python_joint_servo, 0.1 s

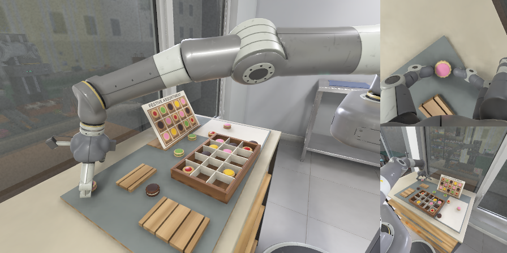R joints -54 84 -44 34 37 70 32, 659 577 28, 11 24 -96, 90 -43 0, 43, tips 0 -34 158, 30 124 157, 0 32 160, -30 125 157. Torso joints 881. Base. Camera 123 677 414, 64 -65 -41, -72 -69 -1
arm.servo_j([-0.937, 1.475, -0.761, 0.587, 0.652, 1.213, 0.556])
arm.gripper.move(0.043)
arm.move_thumb(0.000, -0.034, 0.158)
arm.move_index(0.030, 0.124, 0.157)
arm.move_middle(0.000, 0.032, 0.160)
arm.move_ring(-0.030, 0.125, 0.157)
torso.move(0.881)
base.move(0.000, 0.000, 0.000)

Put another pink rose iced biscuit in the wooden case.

arm.gripper.move(0.033)
arm.move_thumb(0.000, -0.028, 0.158)
arm.move_middle(0.000, 0.027, 0.160)
arm.move_ring(-0.030, 0.124, 0.157)
